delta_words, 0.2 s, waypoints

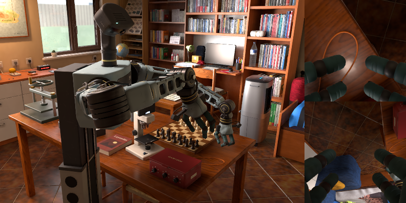R 177 392 923, 37 90 23, -53 0 85, 48, tips 19 -32 131, 19 32 131, -19 32 131, -19 -32 131. L 379 670 1341, 0 100 0, 25 1 -97, 20, tips 19 18 109, 19 -18 109, -19 -18 109, -19 18 109. Base. Camera 1538, 0 30 95, 100 0 0

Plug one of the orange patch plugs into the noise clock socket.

R right 0 tipaway 0 open 1t500500500i500500500m500500500r500500500 L left 20 down 69 near 8 tipaway 0 open 1t500500500i500500500m500500500r500500499 B500500499
